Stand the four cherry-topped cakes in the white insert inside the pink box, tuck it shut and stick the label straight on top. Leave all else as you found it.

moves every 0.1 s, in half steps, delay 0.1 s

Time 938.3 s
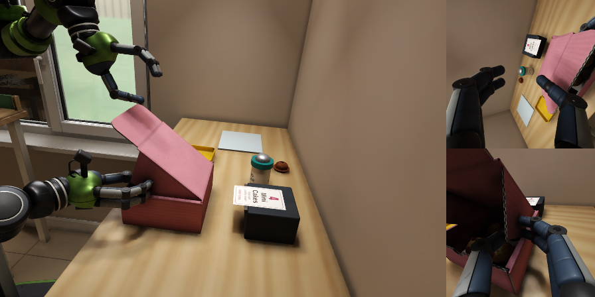C525 R463578361595508529529500404000t500489645i512505645m488505644e351515326 L459531387586550489450587497052t500535646i512466647m488466646e353518439

L496510500518502498500
hold
hold
hold
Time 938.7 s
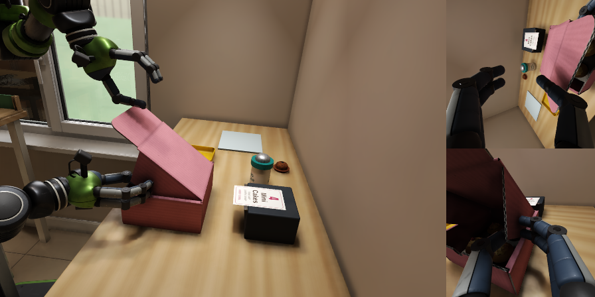C525 R463578361595508529529500404000t500489645i512505645m488505643e351515326 L458533387586550492451587505052t500535646i512466647m488466646e354518439

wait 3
L500500500
hold
hold
L498500499
hold
hold
L495504502
L491510505499498502500
L483518506500498504500
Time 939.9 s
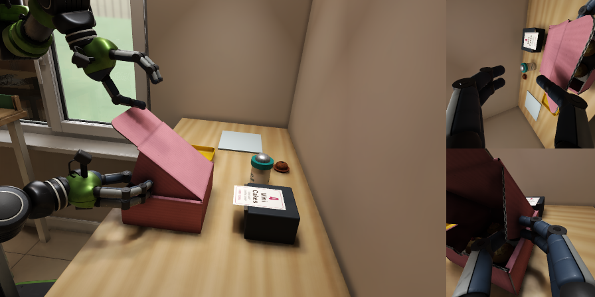C525 R463578361595508529529500404000t500489645i512505645m488505643e351515326 L458533387586550493450587504052t500535646i512466647m488466646e353518439

L474524505500500506500
L471532503501500509500
L473538502500500511500
L478544502501500513500
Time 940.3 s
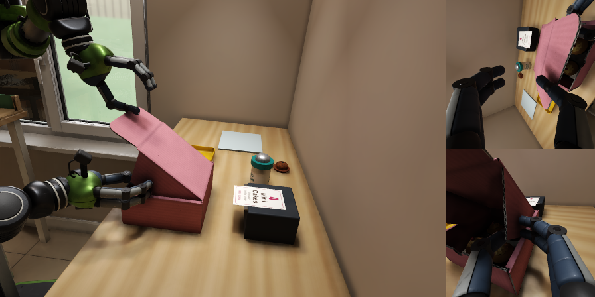C525 R463578361595508529529500404000t500489645i512505645m488505643e351515326 L454538388584554493446584504051t500534645i512466647m488466646e351518441

L482550502502500516500
L488550502502500518500
Rt500505498i500495498m500498499 L497550501502500522500t500503500
L506550500501500524500
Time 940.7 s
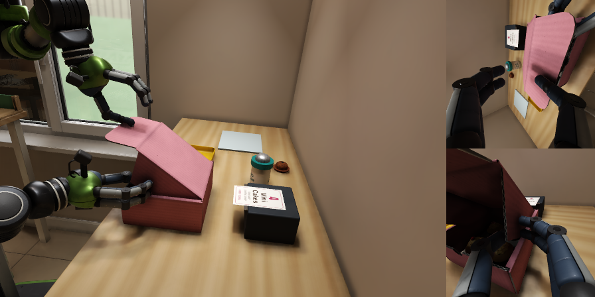C525 R463578361595508529529500404000t500489645i512505645m488505643e352515326 L452547388578562494438578505048t500532645i512466647m488466646e351518440

L513550499502500527500t500505501
L520550499503500525500t500507501
L524546499502500522500t500508501
L529542498502500516500t500508501
